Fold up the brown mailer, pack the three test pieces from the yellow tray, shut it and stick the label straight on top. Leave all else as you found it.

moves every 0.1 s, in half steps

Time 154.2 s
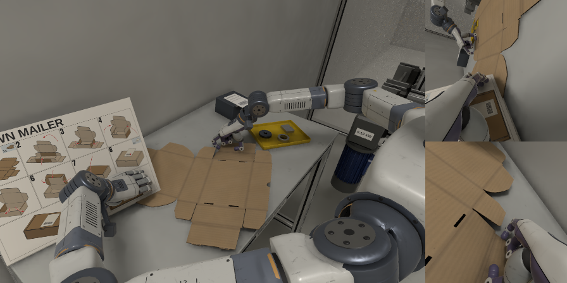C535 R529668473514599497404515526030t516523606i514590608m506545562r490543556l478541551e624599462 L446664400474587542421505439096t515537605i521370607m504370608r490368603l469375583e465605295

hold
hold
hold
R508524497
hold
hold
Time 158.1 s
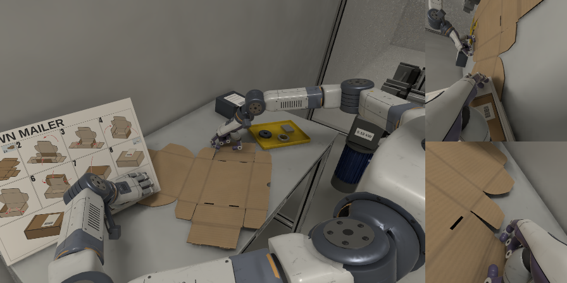C535 R527669474516599497404517521027t517522606i516583608m506545562r490543556l478541551e622600462 L448664398473587541421504438096t514537606i521370607m503372609r481370604l469375583e465604293

R497508512498496497500i501492499m500499509r500498507l501498507 L487524502
R496508511i501491499m500499508 L486522501r492530512
Rt500499500i501489498m500500506 Lr494529512
R499508506i501488498m500500505r500500502l500500502 Lr496528512
Ri501488498r500500502l500500502 Lm500499500r497528512
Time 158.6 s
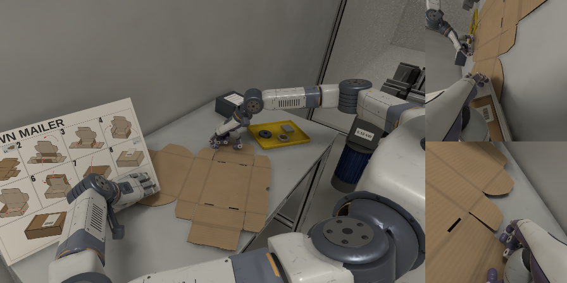C535 R526669475517599496403517520031t516517607i516582608m506544573r490541563l478539558e620600461 L449665398472587540422503437096t515536606i521370607m504370608r479371605l468375584e465603291

R497504502500500500500i501487497m500500502r500500502 L495504504500500500500r497527512
R497504502i501486497r500500502 Lr498527512
Lr499520508
Ri501489497
Lr500514506
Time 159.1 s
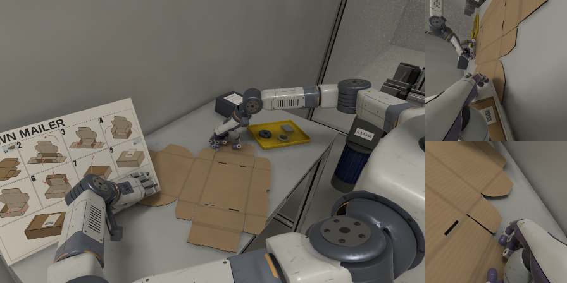C535 R525668475516599496403516520029t516517607i516577608m506544574r490541566l478539559e620600461 L450664398473586543420505440096t515536606i521370607m504369608r480381611l468375584e465604291

Ri501489497 L490512503493492500500r500511505
R502504503 L490514500493492500500r500510505
R505498506500500500500i501490497 L494516495490488500500r500507504
R506492511501500502500 L498518491486484501500r500505503
R502492513501498502500i501492497 L501518492486486501500r501505503
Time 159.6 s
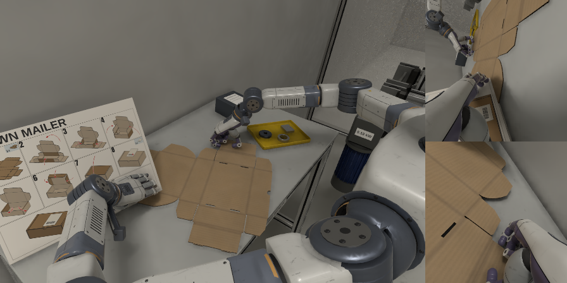C535 R525667476515599497403516519027t516517607i517573607m506544574r490541566l478539559e620599462 L450664397472588539423504436096t515536606i521370607m504369608r483377610l469375583e465603290

R498494511i501494498 L501512494r500505502
R494498509500498500500i500496498 L501510494r501504502
R493498508500498500500i500498499 L504508495r501502501
R494496505i499505502 Lr502500500
R497498502i499507502 Lr502498499
